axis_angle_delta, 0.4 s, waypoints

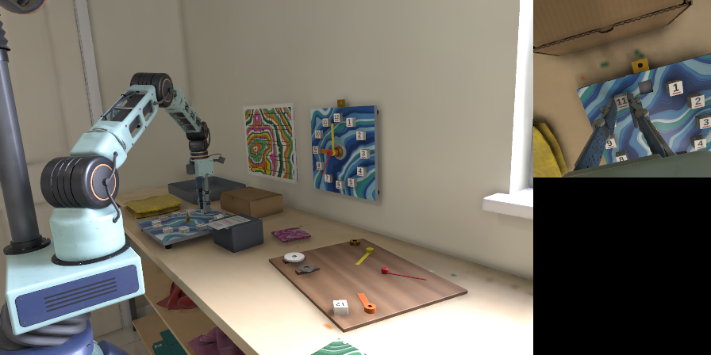R 481 445 58, 0 0 -100, 2 -100 0, 24. Base. Camera -68 -820 404, 54 82 -18, 83 -56 -7

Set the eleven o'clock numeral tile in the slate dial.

position: 0.0 0.0 -1.9; rotation: -0.90 0.42 -0.11 0.1; gripper: 0.0
base: 0.0 0.0 0.0
